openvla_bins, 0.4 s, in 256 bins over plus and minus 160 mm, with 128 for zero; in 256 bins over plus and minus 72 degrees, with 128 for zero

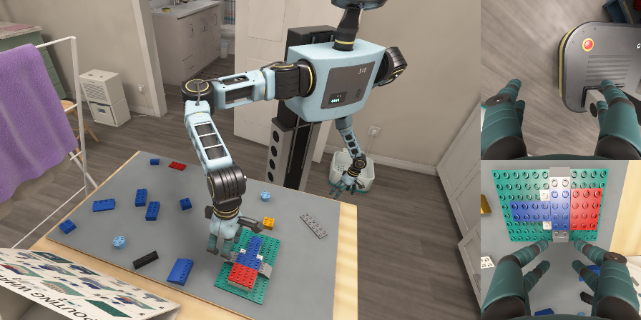R -36 221 677, -3 78 62, -36 57 -74, 36, tips 18 -26 131, 19 26 131, -19 26 131, -19 -25 131. L 566 184 1446, -18 81 55, -88 11 -46, 112, tips 19 66 131, 19 -66 131, -19 -66 131, -19 66 131. Base. Camera 1499, 3 -78 -62

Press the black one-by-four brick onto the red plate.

128 128 128 128 128 128 82 128 128 128 128 128 128 128 128 128 128 128 128 128 128 128 128 128 128 255 128 128 128 128 128 128 128 128 128 128 128 128 128 128 128
